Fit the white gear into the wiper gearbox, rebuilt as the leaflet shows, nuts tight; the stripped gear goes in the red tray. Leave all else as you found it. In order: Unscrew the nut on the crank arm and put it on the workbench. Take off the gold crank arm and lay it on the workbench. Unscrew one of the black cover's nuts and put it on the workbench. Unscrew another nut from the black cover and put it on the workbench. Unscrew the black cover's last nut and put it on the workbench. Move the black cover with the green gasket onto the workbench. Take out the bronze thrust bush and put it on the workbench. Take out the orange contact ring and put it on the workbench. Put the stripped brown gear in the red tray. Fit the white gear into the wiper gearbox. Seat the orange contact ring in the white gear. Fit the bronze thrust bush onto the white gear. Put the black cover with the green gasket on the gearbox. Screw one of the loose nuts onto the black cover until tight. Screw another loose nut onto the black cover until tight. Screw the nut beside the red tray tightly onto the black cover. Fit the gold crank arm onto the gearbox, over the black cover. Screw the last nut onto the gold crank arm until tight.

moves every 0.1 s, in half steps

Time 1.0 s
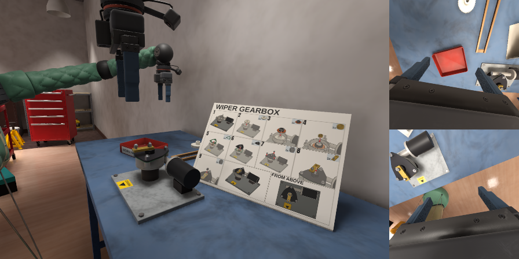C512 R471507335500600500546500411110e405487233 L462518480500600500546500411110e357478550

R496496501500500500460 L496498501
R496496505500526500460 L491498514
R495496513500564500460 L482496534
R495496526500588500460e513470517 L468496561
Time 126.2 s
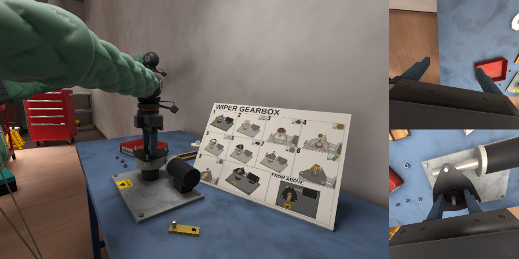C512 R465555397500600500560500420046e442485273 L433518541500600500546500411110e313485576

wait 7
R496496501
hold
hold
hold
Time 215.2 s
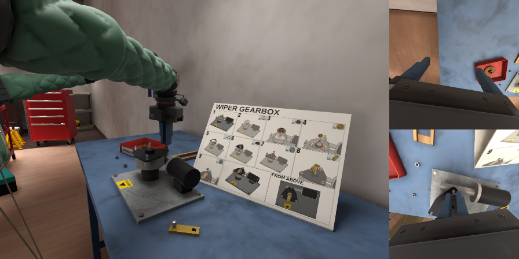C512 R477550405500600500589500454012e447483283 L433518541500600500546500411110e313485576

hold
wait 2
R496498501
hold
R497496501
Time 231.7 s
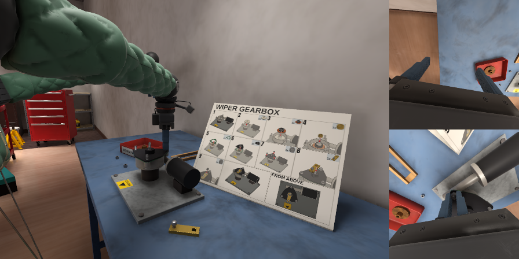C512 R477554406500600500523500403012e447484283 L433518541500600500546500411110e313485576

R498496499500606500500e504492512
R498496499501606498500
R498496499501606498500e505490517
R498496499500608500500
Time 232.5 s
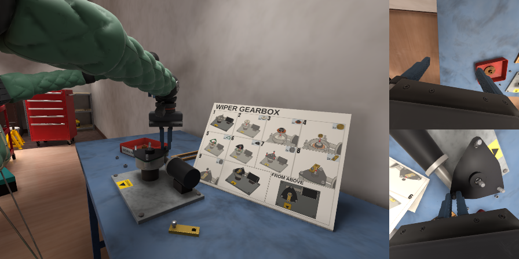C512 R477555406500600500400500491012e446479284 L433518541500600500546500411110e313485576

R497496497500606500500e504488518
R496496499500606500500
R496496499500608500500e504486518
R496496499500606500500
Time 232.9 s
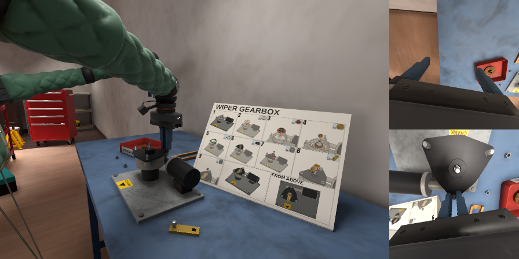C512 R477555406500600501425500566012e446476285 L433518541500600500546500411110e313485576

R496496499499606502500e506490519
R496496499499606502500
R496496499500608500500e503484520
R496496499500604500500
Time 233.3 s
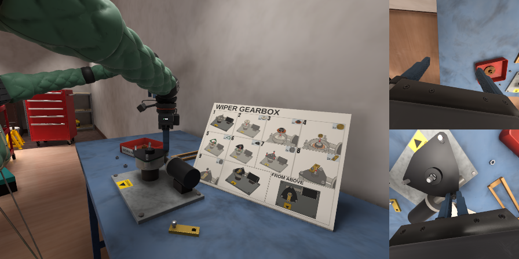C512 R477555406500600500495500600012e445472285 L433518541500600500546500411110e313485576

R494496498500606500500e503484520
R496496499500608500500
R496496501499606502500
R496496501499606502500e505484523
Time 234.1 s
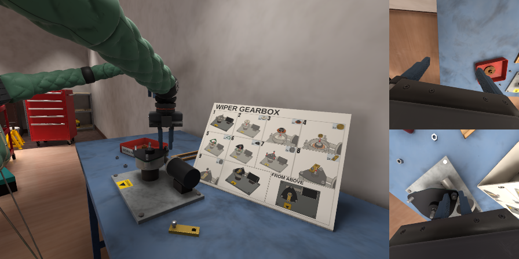C512 R477555406500600500597500525022e443465288 L433518541500600500546500411110e313485576

hold
R498498499500492500500
R498498499500454500500
R499498497500412500500e512522508
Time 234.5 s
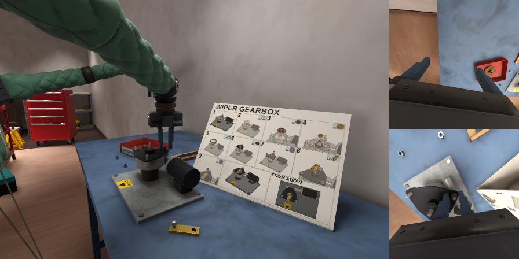C512 R477555406500600500589500546022e444466288 L433518541500600500546500411110e313485576

R499498497500392500500
R498496499500388500500e512522508
R498496499500388500500
R498498499500388500500e512522508
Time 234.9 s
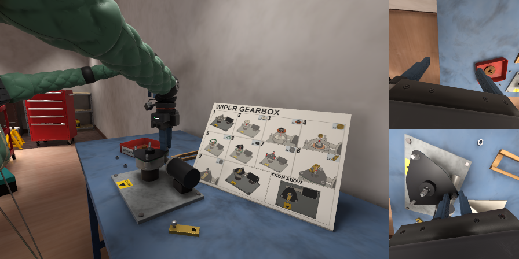C512 R477555406500600500525500597022e444470286 L433518541500600500546500411110e313485576

R498498499500388500500
R497496501500390500500e511518510
R498498499500390500500
R498496499500388500500e510518508
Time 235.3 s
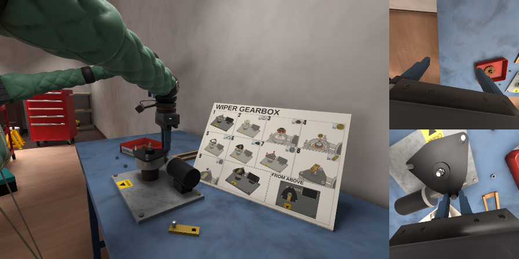C512 R477555406500600500445500584022e445474285 L433518541500600500546500411110e313485576

R498498499500390500500
R498498499500390500500e510518508
R496498499500390500500
R496496499500388500500e509516510
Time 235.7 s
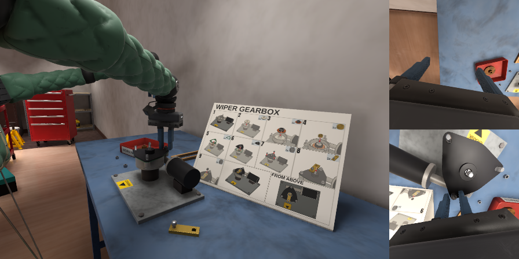C512 R477555406500600500401500515022e446477284 L433518541500600500546500411110e313485576

R498498499500390500500
R500496500500390500500e509514510
R498496499500390500500
R496498499500388500500e509514512
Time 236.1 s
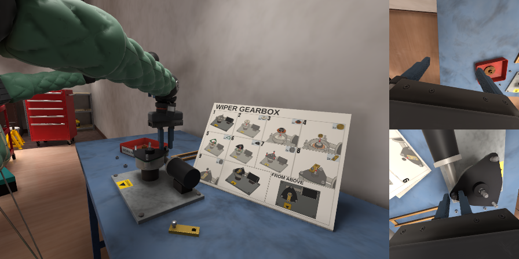C512 R477555406500600500422500437022e447480284 L433518541500600500546500411110e313485576

R496498499500388500500
R498496499500394500500e509514512
R498498499500436500500
hold
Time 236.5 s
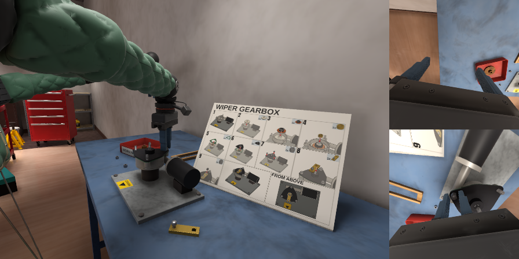C512 R477555406500600500471500404022e447482283 L433518541500600500546500411110e313485576

R498496499500498500500
R498496499500500500478
hold
hold
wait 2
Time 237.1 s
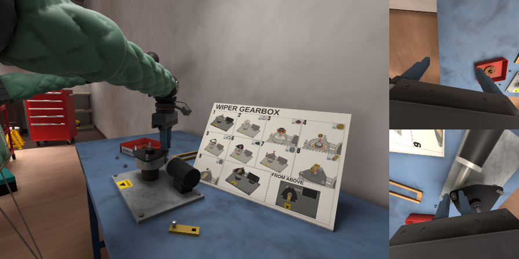C512 R477555406500600500472500404022e447482283 L433518541500600500546500411110e313485576

hold
hold
hold
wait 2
R498496499500542500500
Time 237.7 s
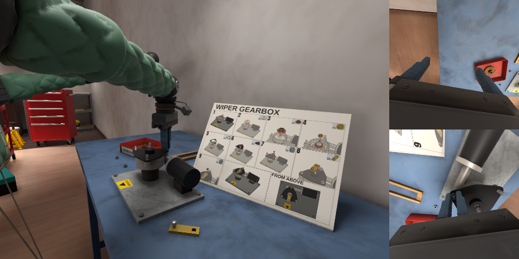C512 R477555406500600500469500405012e447482283 L433518541500600500546500411110e313485576

R498498499500586500500e505492515
R498498499500600500500
R498498499500602500500e505490517
R496498499500600500500
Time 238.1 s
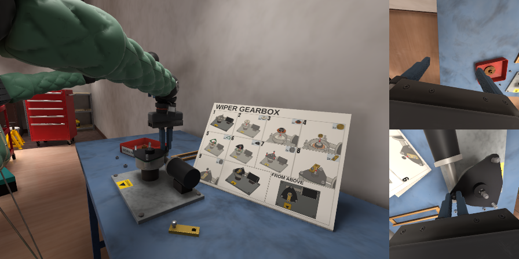C512 R477555406500600500412500452012e447480284 L433518541500600500546500411110e313485576

R496496499500602500500e505490517
R496496499500602500500
R496498499500602500500e505490517
R496498499500600500500
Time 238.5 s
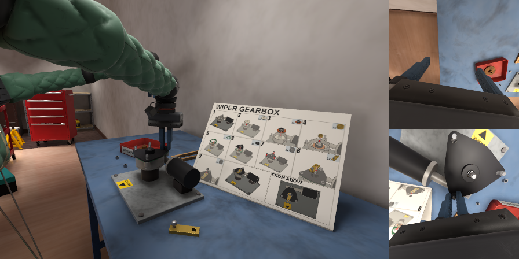C512 R477555406500600500403500526012e446477284 L433518541500600500546500411110e313485576

R496498499500600500500e505490517
R496498499500602500500
R496498499500602500500e504486518
R496498499500600500500
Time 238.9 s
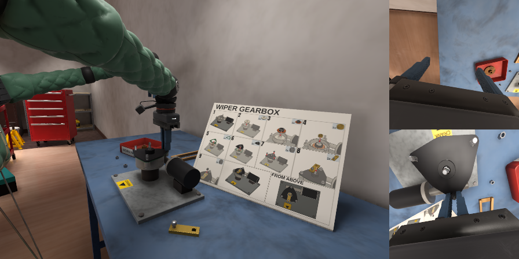C512 R477555406500600500440500580012e445474285 L433518541500600500546500411110e313485576

R496498499500598500500
R496496499500574500500e506492519
R496498499500552500500
R496498499500540500500
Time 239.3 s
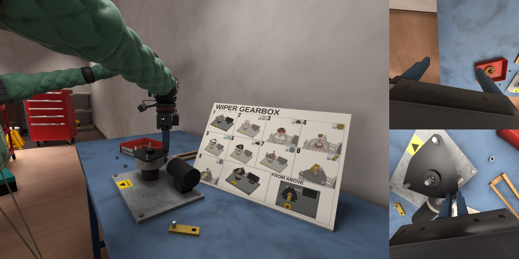C512 R477555406501600500497500600012e445472286 L433518541500600500546500411110e313485576

R496496499499538502500
R496496499500536500500
R496496499500536500500e506494519
R496496499500536500500
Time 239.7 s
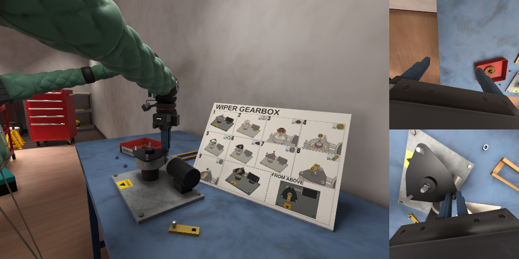C512 R477555406500600500524500597012e445471286 L433518541500600500546500411110e313485576

R496496499500534500500
R496496499500522500500
hold
hold
R498498499500500500500
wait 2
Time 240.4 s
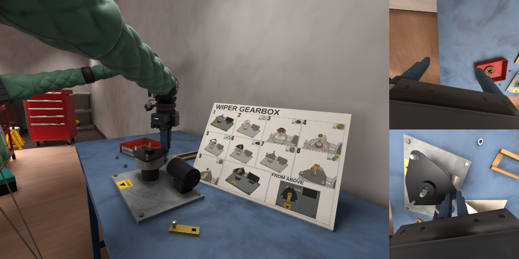C512 R477555406501600500536500593012e445470286 L433518541500600500546500411110e313485576

hold
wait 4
R498498499500500500510
hold
hold
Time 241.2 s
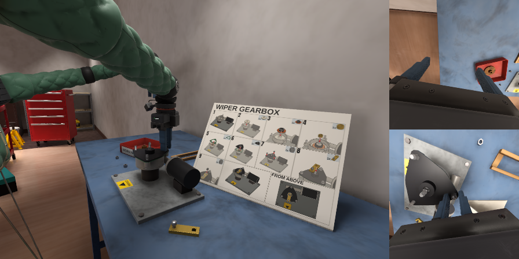C512 R477555406500600500536500593022e445470286 L433518541500600500546500411110e313485576

hold
hold
hold
R496476499500502500500
R494456500500498500503
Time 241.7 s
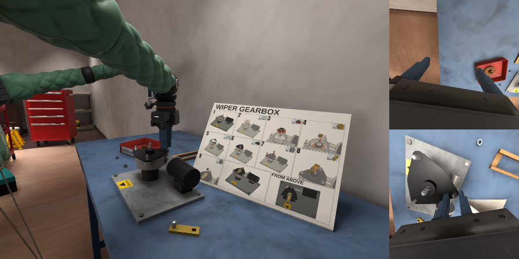C512 R477552406500600500537500593022e444470286 L433518541500600500546500411110e313485576

R482436509500470500500
R468428518500440500500e502480520
R448436533500426500500e506480530
R430456543500424500500e511484540
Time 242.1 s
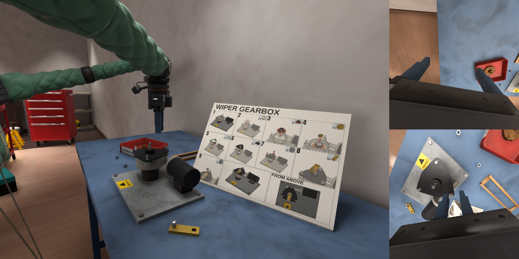C512 R471540410500600500500500600025e443465287 L433518541500600500546500411110e313485576

R419496548500426500500
R417532549499426502500
R417558549499426502500
R416570551500428500500e535522570
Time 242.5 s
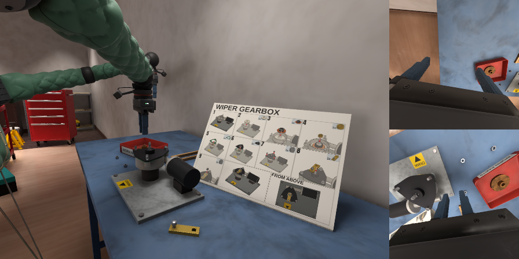C512 R451547422500600500440500580025e448467296 L433518541500600500546500411110e313485576

R410578551500424500500e535524576
R413576550502426501500e533530582
R413578550502426501500e533536586
R414574550500426500500e533538592
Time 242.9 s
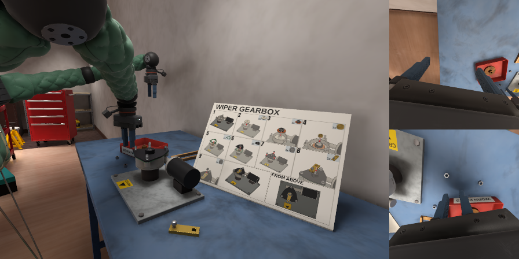C512 R434562432500600500409500542025e454471313 L433518541500600500546500411110e313485576

R419562548500426500500e528534590
R425546546502424501500e521532586
R442522533502426501500e514526562
R461504520502432501500e507514541
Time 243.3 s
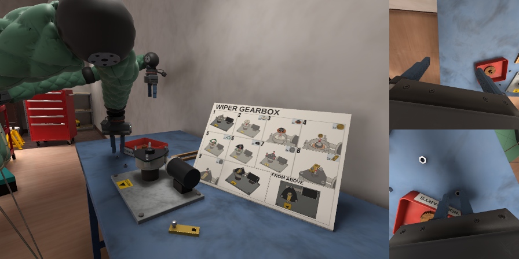C512 R418573443501600500402501480025e458476330 L433518542500600500546500411110e313485576

R480498508499458502500e505512523
hold
R499498497
hold
hold
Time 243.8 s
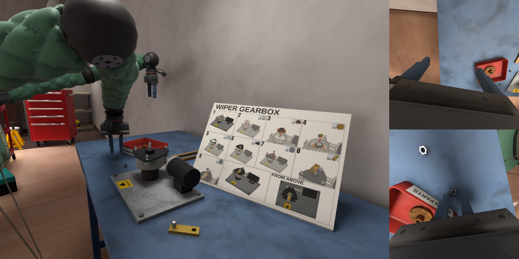C512 R416573444500600499405500468025e459477333 L433518541500600500546500411110e313485576

hold
hold
R501498496
hold
R499498496
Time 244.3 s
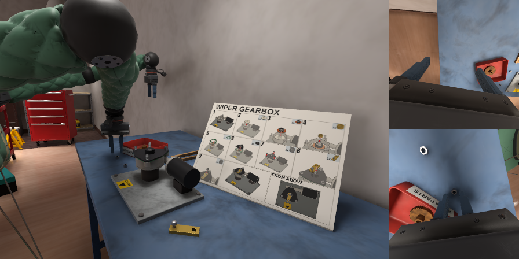C512 R417573443500600499405500468025e459477332 L433518541500600500546500411110e313485576

hold
hold
R499514497
R499532497
R499532497
